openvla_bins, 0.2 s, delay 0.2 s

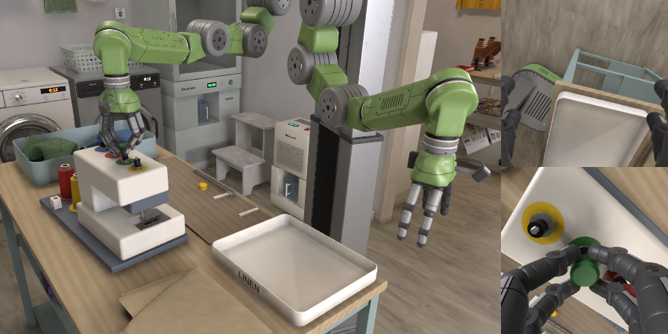R -315 -50 1070, -1 92 39, -99 -5 9, 6, tips 18 -11 147, 18 11 147, -18 12 147, -18 -12 146. L 343 106 846, -1 92 39, -61 30 -73, 126, tips 18 74 147, 18 -74 147, -18 -74 147, -18 74 147. Base. Camera 1422, 1 -92 -39

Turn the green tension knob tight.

128 128 128 128 128 128 0 128 126 128 128 127 128 128 127 128 128 130 128 128 128 128 128 128 128 255 128 128 128 128 128 128 128 128 128 128 128 128 128 128 128
